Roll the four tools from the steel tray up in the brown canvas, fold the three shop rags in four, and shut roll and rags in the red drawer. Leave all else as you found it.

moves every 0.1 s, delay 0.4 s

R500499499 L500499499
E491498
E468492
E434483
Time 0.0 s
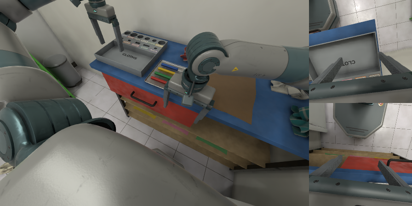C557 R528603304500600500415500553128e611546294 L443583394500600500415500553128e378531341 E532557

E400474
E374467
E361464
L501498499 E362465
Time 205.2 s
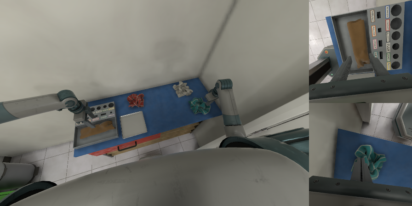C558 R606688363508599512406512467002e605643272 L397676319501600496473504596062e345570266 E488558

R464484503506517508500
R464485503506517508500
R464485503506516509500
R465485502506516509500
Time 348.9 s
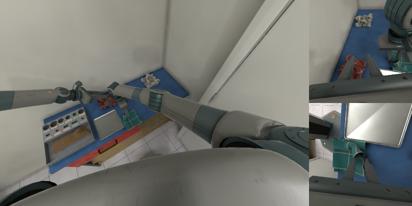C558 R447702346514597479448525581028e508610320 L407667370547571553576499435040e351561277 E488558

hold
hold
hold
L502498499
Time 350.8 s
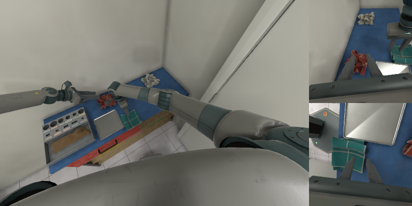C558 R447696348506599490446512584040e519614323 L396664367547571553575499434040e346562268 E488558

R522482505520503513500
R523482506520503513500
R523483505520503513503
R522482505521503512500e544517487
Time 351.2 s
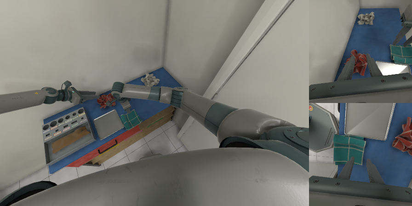C558 R451685348496599509447490584043e536616328 L396664367547571553575499434040e346562268 E488558

R520483505519503511500e538520481
R514487503514502508500
hold
hold
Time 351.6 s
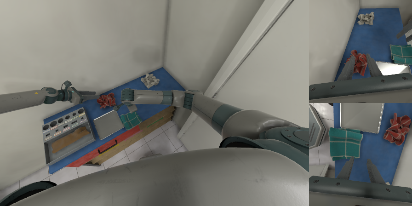C558 R457680350483594531453465581046e552620328 L396664367547571553575499434040e346562268 E488558

R502499500
hold
hold
Re498504497
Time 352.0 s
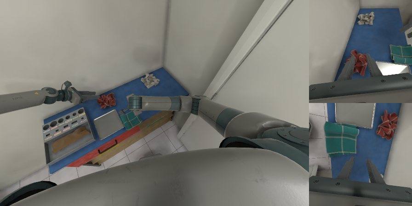C558 R461677352476587544459450576046e561626323 L395664368547571553575499434040e345562268 E488558

R501498499e497515485
Re494526471
Re491533461
Re488534455
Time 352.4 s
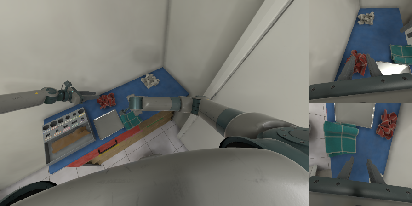C558 R461677352476586544459450576046e562626323 L396664368547571553575499434040e346562268 E488558

Re485534452
Re481532450
Re478529449
Re475526449
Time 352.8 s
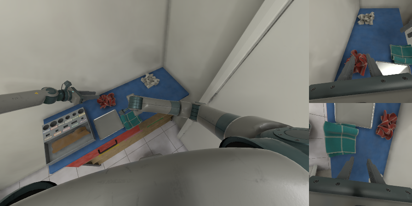C558 R461676352476586544459450576046e561632316 L396664368547571553575499434040e346562268 E488558

Re472523449
Re469520449
Re472514457
hold
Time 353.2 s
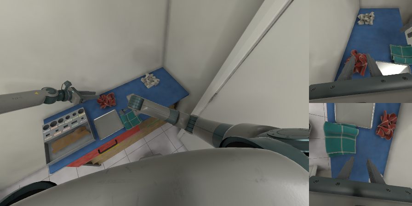C558 R461676352476587544459450576046e556642301 L396664368547571553575499434040e346562268 E488558

hold
hold
hold
hold
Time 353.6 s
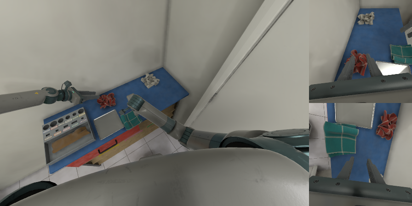C558 R461676352476587544459450576046e548649286 L396664368547571553575499434040e346562268 E488558

hold
R505498501504495504500 L501501498499501501503
R510496503509491508500 L500504497498501502500
R515495505512487511500 L499507497497502503500
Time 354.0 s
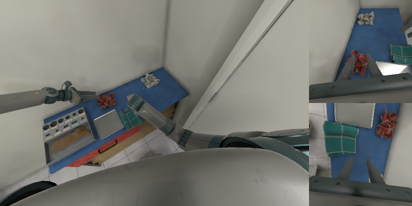C558 R461677352476586544459450576046e546650282 L396664368547571553575499434040e346562268 E488558

R517494506514485513500 L499507497497503503500
R517493505515484513500 L499508497497503503500
R516493504515484513500 L498508497497503503500
R516493503515484513500 L498509496497503503500
R516492504515484514500 L498509497497503504503
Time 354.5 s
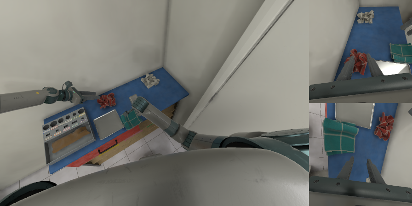C558 R463676353468582548457442569046e554651281 L396666367547572551575498434043e347562270 E488558

R517492503515484514500 L498509497497503504500
R517492503515485514500 L499508497497503504500
R515493501515490515500 L499509497496503504500
R512493498515496516500 L498510496496503504500e508498515
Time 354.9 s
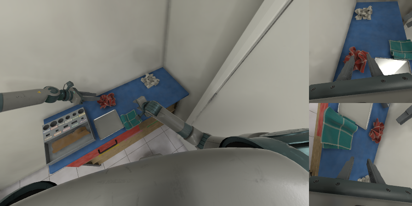C558 R468674355449568553455427552046e573651278 L394669367546575547573499431043e347562272 E488558

R509494495515500517500 L497510497496504505500e509498516
R508494494515503518500 L497510496496504505503e509496515
R508494494515504518500 L498510496496504505500
R509495494515504518500 L498511496496504505500
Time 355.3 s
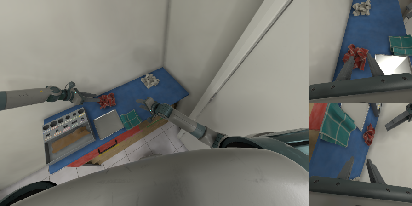C558 R472672356432551553460414532046e590647277 L394672366545579543570499429046e348562275 E488558

R509495494515504518500 L498511496496504505500e509502514
R509495493515504516500 L498511496496504505500e508505512
R508495494515503508500 L498509497496503504500e506508508
R506496495516502498500 L499507498e504508504
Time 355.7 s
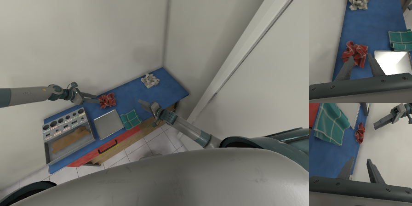C558 R475671355425529560477404518046e594649264 L393675365542582538567499426049e351560279 E488558

R504496497517501490500 L501506498498502502500e503509502
R503497498518500485500 L501505499e502509500
R503496499518500484500 L501505499499501502500e502508500
R503496499518500483500 L501505498
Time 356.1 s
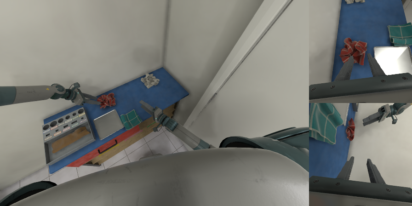C558 R477670353425507565493400503046e590652252 L391679364540586532564499423049e353561282 E488558

R503497499517501483500 L501505498500501502500
R503497499517501483500 L501504499500501501500
R503496499517501483500 L501504499500501501500
R503496499518500483500 L500505499499501501500
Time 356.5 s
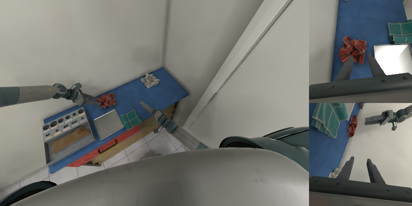C558 R478669353426504567481403485046e589652249 L391681364539587530563499422049e354563283 E488558

R503496499518500483500 L500505499499501501500
R503497499518500484500 L500505499499501501500
R503497499517500484500 L501505498499501501500
R503496499517500484500 L501505498499501502503
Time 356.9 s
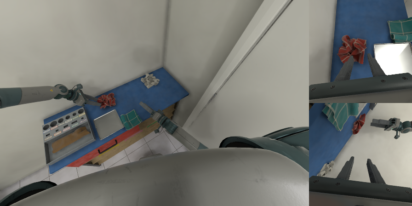C558 R478668352427505568464412468046e588652247 L391683364538588529562499422049e354565283 E488558

R503496499517500483500 L501504498
R503496499518501483500 L501504499499501502500
R503497499518501483500 L501504499
R503497498518501483500 L501505499499502501500
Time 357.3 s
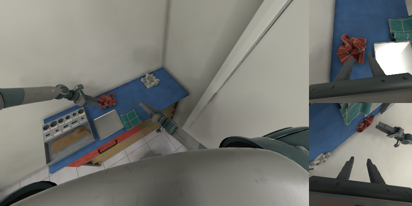C558 R479667352428505569449428453046e588652246 L391685364538588528561499421049e355566284 E488558

R503496498517500483500 L500505498
R503496498517500483500 L500505499
R503496499517500484500 L500505498500501501500
R503496499518500484500 L501505499499501502500
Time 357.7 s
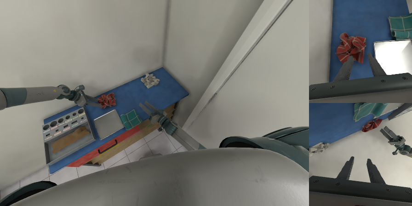C558 R479666352429505570438448441046e587652245 L391687363536589527561499420052e356567285 E488558

R503496499518500484500 L501504499
R503496499517500484500 L501504499499501502500
R502497499512500488500
R502498499
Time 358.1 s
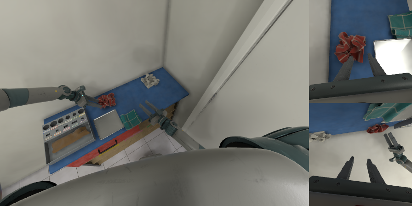C558 R480666352430505571430472434046e587652244 L391689363536590525559499419052e357569286 E488558

L501500499
hold
hold
hold
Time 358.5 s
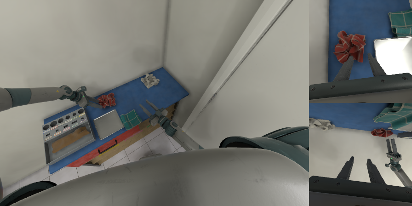C558 R481665352431504572428496431046e586653242 L391690363535591524559499419052e358569287 E488558

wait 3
R500500500
hold
hold
R501499499
hold
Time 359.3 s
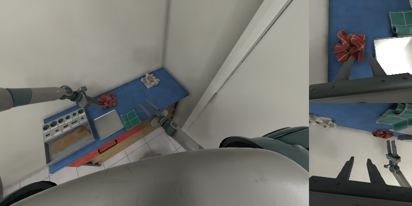C558 R481664352431504572428500431046e587652242 L391691363535591524558499419052e358569287 E488558

hold
L502507499500501500497
L502516499
L503524498500502500496
L502526499501502500495
L502527499501502500500
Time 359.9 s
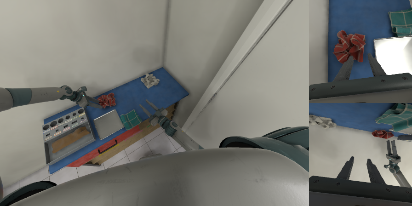C558 R481665352431504572428500431046e586653242 L391691363535591524558499419052e358569287 E488558

L503526499501502500500
L503519498
L502510499500501500500
hold
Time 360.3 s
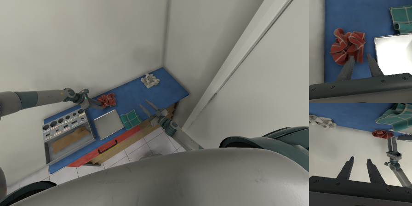C558 R481665352431504572428500431046e586652242 L391698363535591523557499418044e360575287 E488558

L501500499500500500485
hold
hold
hold
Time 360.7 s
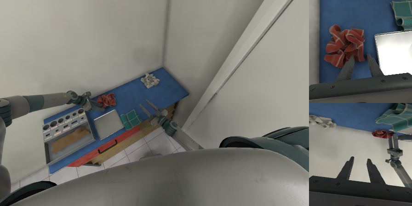C558 R481665352431504572428500431046e586653242 L392704363536590523555499417044e362582287 E488558

L501499499500500500490
L501499499500500500490
L501499499500500500495
hold
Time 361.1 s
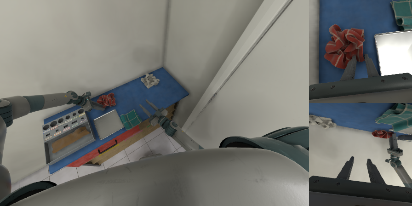C558 R481665352431504572428500431046e586653242 L392704363536590523555499417029e362582287 E488558

L501498499500500501493
L501498500500500501493
L501498500500500500495
L501499500500500500500
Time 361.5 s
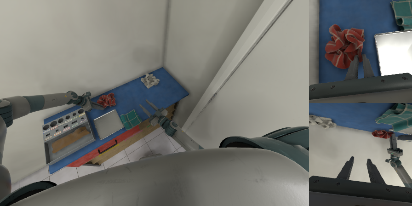C558 R481665352431504572428500431046e586653242 L392704363536590523555499417015e362582287 E488558

L501499499
hold
hold
hold
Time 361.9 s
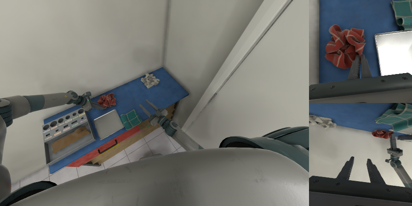C558 R481665352431504572428500431046e586653242 L392704363536590523555499417003e362582288 E488558

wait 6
L500499500
hold
hold
hold
L502486501501500499500
L504473502502500498500
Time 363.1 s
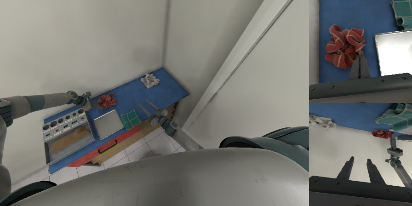C558 R481665352431504572428500431046e586653242 L392704363536590523555499417003e362582288 E488558

L505461503503500496500
L506456503503500495500
L507454504503501495500
L507454505503501495500e487475491
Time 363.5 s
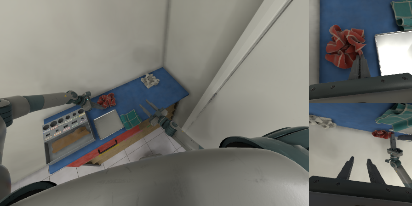C558 R481665352431504572428500431046e586653242 L392703363536590523555499417003e362582287 E488558

L507455504503501495500e488475492
L507455504503500495500e488476490
L510455504504500495500
L513456503504501494500
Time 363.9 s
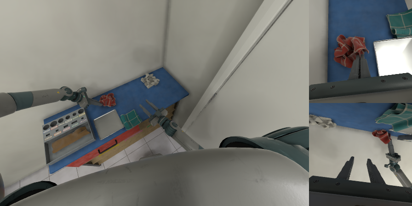C558 R481665352431504572428500431046e586653242 L393690365540588526555499417003e357575284 E488558

L515457503504501493500
L516457504504501493500
L516457503504501493500
L517457503505501493500
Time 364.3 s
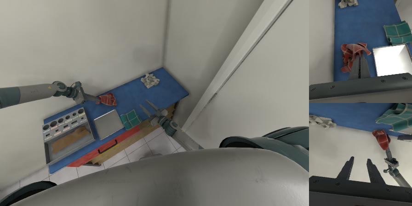C558 R481665352431504572428500431046e586653242 L395676366545585529555500416003e353567281 E488558

L517457503505501492500
L516457503505501492500
L516457503504501492500e494491491
L516457503504501493500e495489493
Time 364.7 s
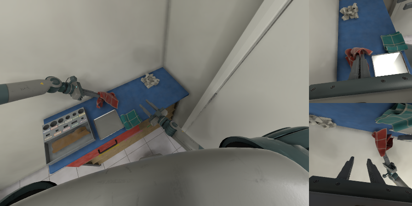C558 R481665352431504572428500431046e586653242 L399664367551580532554499416003e350562277 E488558

L517457503504501493500e495490492
L517457503505501493500e495492491
L516456503505501493500e495492491
L516457503505501493500
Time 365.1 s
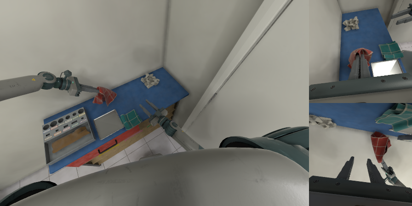C558 R481665352431504572428500431046e586652242 L404651369558574535553499415003e347559273 E488558

L521462502504502493500
L527466502504502493500
L532469502503502494500
L534471502503501494500
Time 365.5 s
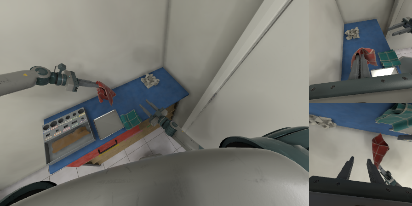C558 R481665352431504572428500431046e586653242 L409638370563568538553499415003e345556270 E488558

L534471501503501494500
L534472501504501494500
L534472500504501494500
L534472501504501494500
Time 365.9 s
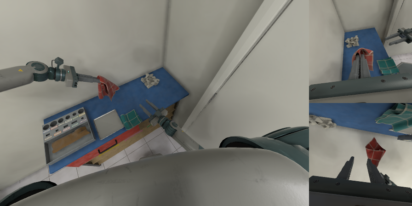C558 R481664352431504572428500431046e586653243 L416628371568562540551499414003e345554269 E488558

L534471501503501494500
L534472501503502494500e505496510
L534472501503502494500
L533473501504502495500
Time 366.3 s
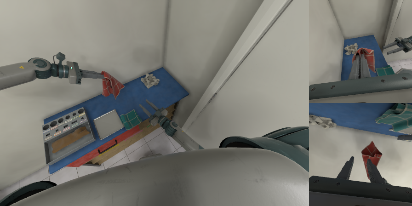C558 R481664352431504572428500431046e586652243 L426619372572556541550499414003e345553270 E488558

L524480501503501496500
L515487500
hold
hold
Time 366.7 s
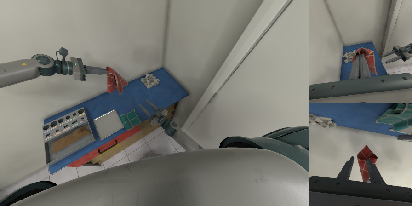C558 R480665352431504572428500431046e586653242 L436611372576550542549498413003e346552272 E488558

hold
hold
hold
hold
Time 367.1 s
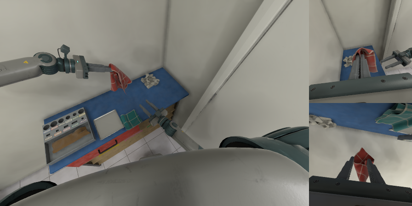C558 R480665352431504572428500431046e586653242 L441608373578547542548499412003e347552274 E488558

hold
hold
hold
hold
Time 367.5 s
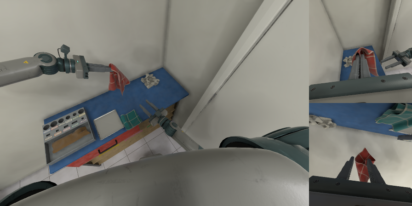C558 R481665352431504572428500431046e586653242 L441608372578547542548499412003e347552274 E488558

hold
hold
hold
hold
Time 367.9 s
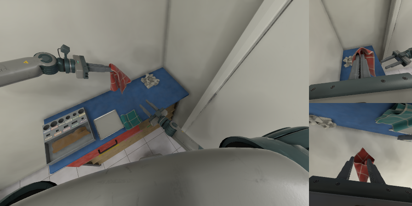C558 R481665352431504572428500431046e586653242 L441608372578547542548499412003e347552274 E488558

hold
hold
hold
hold
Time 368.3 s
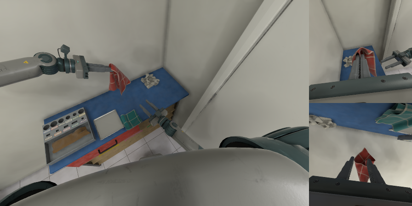C558 R481665352431504572428500431046e586653242 L441608373578547542548499412003e347552274 E488558

hold
hold
hold
hold
